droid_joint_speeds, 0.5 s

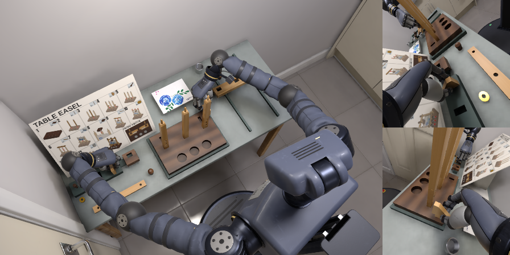R joints 47 28 -39 71 87 -90 -46, 532 -149 97, -33 7 -94, 21 98 0, 7, tips 15 36 124, 24 57 125, 7 57 125, -10 42 56, -22 41 51. L joints 61 27 -45 30 86 -93 -109, 604 304 45, 0 0 -100, 21 98 0, 8, tips 15 -35 124, 24 -57 126, 6 -58 125, -10 -40 65, -21 -39 58. Torso joints 674. Base. Camera 105 339 1405, 28 -27 -92, -67 -74 1

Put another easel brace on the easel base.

[-0.03, -0.10, -0.03, -0.01, -0.04, 0.08, 0.02, 1.00, 0.000, 0.000, 0.000, 0.000, 0.000, 0.000, 0.000, 0.000, 0.000, 0.000, 0.000, 0.000, 0.000, 0.000, 0.000, 0.00, 0.00, 0.00, 0.00, 0.00, 0.00, 0.00, 1.00, 0.001, -0.010, -0.004, 0.000, 0.008, -0.003, 0.001, 0.006, -0.004, 0.000, 0.000, -0.008, 0.001, -0.001, -0.005, 0.000, 0.000, 0.000, 0.000]
